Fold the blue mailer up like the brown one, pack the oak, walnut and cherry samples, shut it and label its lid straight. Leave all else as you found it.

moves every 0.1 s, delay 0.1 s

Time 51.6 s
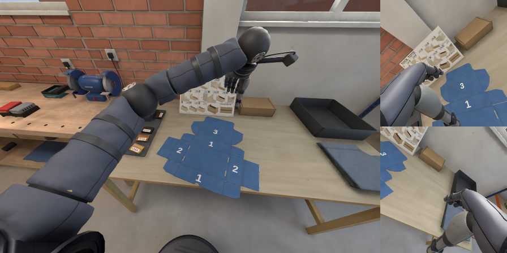C543 R633557288500600500520500598096t515488623i521606624m504606625r487607622l472604602e622523186 L545565363500600500480500402096t515512623i521394624m504394625r487393622l472396602e466546326 E511543

hold
Li499500500m500508500r500502501
Li497500500m500530494r500525500l501510505
Li495500500m501553474r501555484l504540505
Li495500500m502552453r502560458l507563484
Lm502532456r502540445l506553458
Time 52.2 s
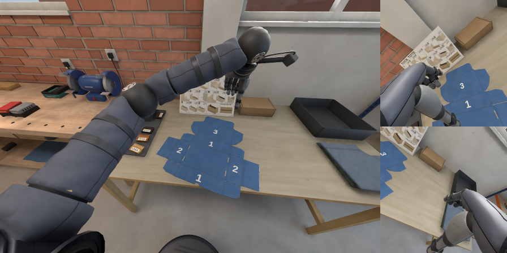C543 R633557288500600500520500598096t515488623i521606624m504606625r487607622l472604602e622523186 L545565363500600500480500402076t515512623i517395624m505446601r488446607l476435607e466546326 E511543

Lr501514460l502526457
Lr501502483l501504471
Lr501500496l500499489
hold
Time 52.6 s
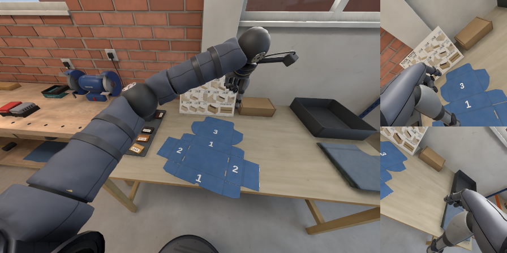C543 R633557288500600500520500598096t515488623i521606624m504606625r487607622l472604602e622523186 L545565363500600500480500402071t515512623i515395624m506456575r490460567l478461562e466546326 E511543

Lr500500499l501500498
L499501500
L497504502498502501500
L494508505496506501500
L491513507495509501500
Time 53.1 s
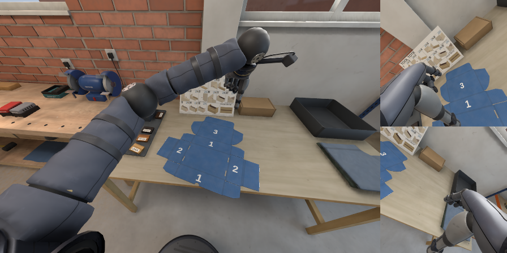C543 R633557288500600500520500598096t515488623i521606624m504606625r487607622l472604602e621523186 L545566364499600498478498403072t515512623i515395624m506457575r490460566l479461560e464547327 E511543

L488519510494512501500
L485523512492515501500
L481527514492517501500
L478530515492519499500e480525503
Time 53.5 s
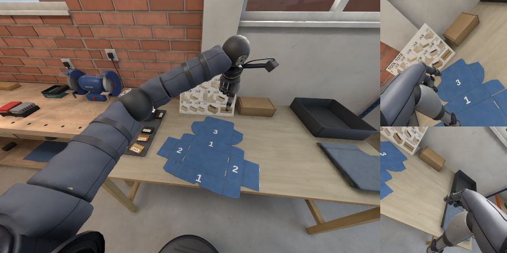C543 R633557288500600500520500598096t515488623i521606624m504606625r487607622l472604602e622523186 L539575368496599488459488410072t515512623i515395624m506457575r490460566l479461560e458554329 E511543

L475533516493521497500e477528502
L471535517494521496500e475529500
L468536518496521494500
L466537519498521492500
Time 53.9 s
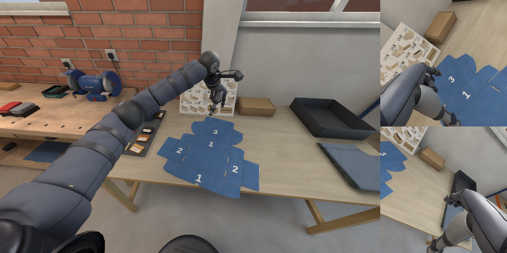C543 R633557288500600500520500598096t515488623i521606624m504606625r487607622l472604602e622523186 L528589374495598480434482428072t515512623i515395624m506457575r490460566l479461560e447566329 E511543

L464538519501520491500
L463538518504518491500
L461537518506516491500
L461534517507513491500
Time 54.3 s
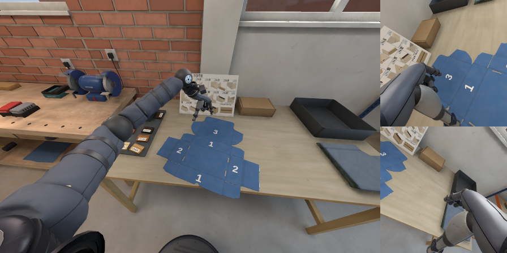C543 R633557288500600500520500598096t515488623i521606624m504606625r487607622l472604602e622523186 L513605382502598483414493449072t515512623i515395624m506457575r490460566l479461560e435578325 E511543

L461532516508511492500
L463529515510509493500e475516489
L465526513510507494500e476513489
L468522511509505496500e480510490
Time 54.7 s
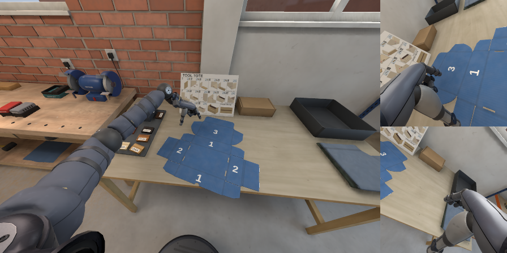C543 R633557288500600500520500598096t515488623i521606624m504606625r487607622l472604602e622523186 L497619390512599494408509463072t515512623i515395624m506457575r490460566l479461560e424585320 E511543

L473518508508504497500
L479513506506502498500
L486509504504501499500
L493505502
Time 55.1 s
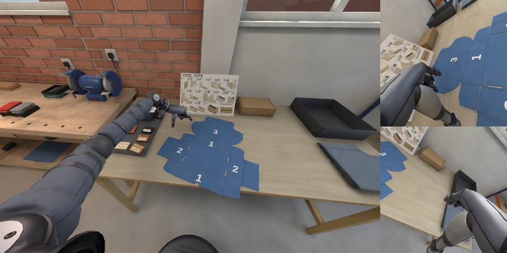C543 R633557288500600500520500598096t515488623i521606624m504606625r487607622l472604602e622523186 L486626394516599504407517469072t515512623i515395624m506457575r490460566l479461560e419589317 E511543

L497502501501500500500
hold
hold
hold
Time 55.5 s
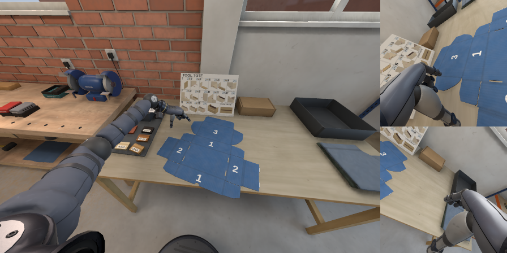C543 R633557288500600500520500598096t515488623i521606624m504606625r487607622l472604602e622523186 L485627394517598505406517469072t515512623i515395624m506457575r490460566l479461560e419589317 E511543

hold
Ri499500500m500493500r500499500
Ri497500500m500467494r500480501l501492504
Ri495500500m501444473r501448487l503463506
Ri495500500m502448456r502437457l507439486
Rm501470460r502456447l507444457
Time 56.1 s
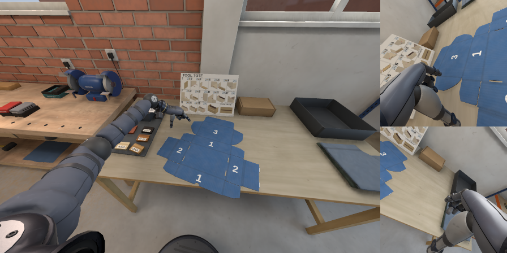C543 R633557288500600500520500598076t515488623i517605624m505553601r488556609l474567608e622523186 L485627394516598505406517469072t515512623i515395624m506457575r490460566l479461560e419589317 E511543

Rr502484459l505472452
Rr501498486l501496470
Rm501499494r500500498l500501493
Rr500500498l500500498
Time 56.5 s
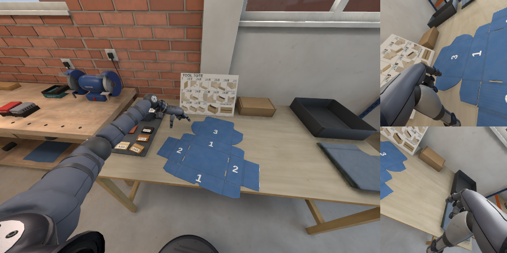C543 R633557288500600500520500598072t515488623i515605624m506543578r490540570l479539561e622523186 L485627394517598505406517469072t515512623i515395624m506457575r490460566l479461560e419589317 E511543

Rr500500498l500500498
R500501501m500500499r500500498l500500498
R501503503500498500500r500500498
R502506506500496501500
